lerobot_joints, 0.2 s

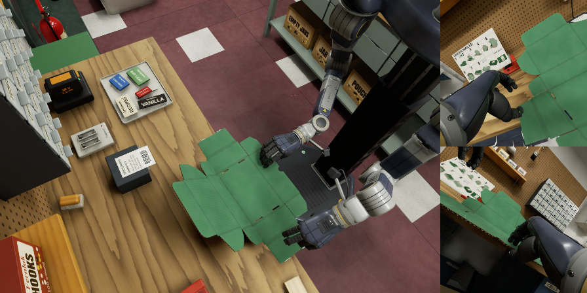R joints -9 -19 -28 96 -108 -36 103, 436 -30 900, 76 4 -65, 65 4 76, 13, tips 15 29 125, 21 57 126, 4 56 126, -12 53 122, -28 53 109. L joints 3 23 8 110 12 -84 -2, 537 219 1019, 21 -16 -96, -98 -5 -21, 45, tips 15 -17 124, 24 -77 125, 6 -77 125, -10 -40 67, -22 -39 59. Torso joints 641. Base. Camera 859 267 1899, -27 -39 -88, -87 50 5
{"right_j1.pos": -9.3, "right_j2.pos": -19.1, "right_j3.pos": -28.4, "right_j4.pos": 96.2, "right_j5.pos": -108.2, "right_j6.pos": -35.6, "right_j7.pos": 103.3, "right_grip.pos": 13, "right_thumb_x.pos": 15.3, "right_thumb_y.pos": 28.8, "right_thumb_z.pos": 124.6, "right_index_x.pos": 21.1, "right_index_y.pos": 56.7, "right_index_z.pos": 125.9, "right_middle_x.pos": 4.0, "right_middle_y.pos": 56.4, "right_middle_z.pos": 125.7, "right_ring_x.pos": -12.4, "right_ring_y.pos": 53.3, "right_ring_z.pos": 122.2, "right_little_x.pos": -28.0, "right_little_y.pos": 52.9, "right_little_z.pos": 109.1, "left_j1.pos": 3.4, "left_j2.pos": 22.6, "left_j3.pos": 7.6, "left_j4.pos": 109.9, "left_j5.pos": 11.7, "left_j6.pos": -84.4, "left_j7.pos": -2.3, "left_grip.pos": 47, "left_thumb_x.pos": 14.9, "left_thumb_y.pos": -16.9, "left_thumb_z.pos": 123.9, "left_index_x.pos": 23.6, "left_index_y.pos": -76.8, "left_index_z.pos": 125.4, "left_middle_x.pos": 6.0, "left_middle_y.pos": -76.6, "left_middle_z.pos": 125.3, "left_ring_x.pos": -9.8, "left_ring_y.pos": -40.0, "left_ring_z.pos": 66.5, "left_little_x.pos": -21.6, "left_little_y.pos": -39.3, "left_little_z.pos": 59.2, "t1.pos": 641.2, "forward.pos": 0.0, "left.pos": 0.0, "turn_left.pos": 0.0}

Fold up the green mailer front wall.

{"right_j1.pos": -0.7, "right_j2.pos": -18.8, "right_j3.pos": -34.4, "right_j4.pos": 102.7, "right_j5.pos": -83.6, "right_j6.pos": -32.1, "right_j7.pos": 77.0, "right_grip.pos": 0, "right_thumb_x.pos": 17.8, "right_thumb_y.pos": 57.3, "right_thumb_z.pos": 114.0, "right_index_x.pos": 20.0, "right_index_y.pos": 42.1, "right_index_z.pos": 119.8, "right_middle_x.pos": 4.6, "right_middle_y.pos": 50.2, "right_middle_z.pos": 122.1, "right_ring_x.pos": -11.9, "right_ring_y.pos": 49.3, "right_ring_z.pos": 120.7, "right_little_x.pos": -27.8, "right_little_y.pos": 53.1, "right_little_z.pos": 109.1, "left_j1.pos": 3.4, "left_j2.pos": 22.6, "left_j3.pos": 7.6, "left_j4.pos": 109.8, "left_j5.pos": 11.7, "left_j6.pos": -84.4, "left_j7.pos": -2.3, "left_grip.pos": 47, "left_thumb_x.pos": 15.0, "left_thumb_y.pos": -16.7, "left_thumb_z.pos": 123.7, "left_index_x.pos": 23.6, "left_index_y.pos": -77.5, "left_index_z.pos": 125.1, "left_middle_x.pos": 6.0, "left_middle_y.pos": -76.6, "left_middle_z.pos": 125.8, "left_ring_x.pos": -9.9, "left_ring_y.pos": -40.0, "left_ring_z.pos": 66.7, "left_little_x.pos": -21.2, "left_little_y.pos": -38.6, "left_little_z.pos": 58.4, "t1.pos": 641.2, "forward.pos": 0.0, "left.pos": -0.1, "turn_left.pos": 0.0}
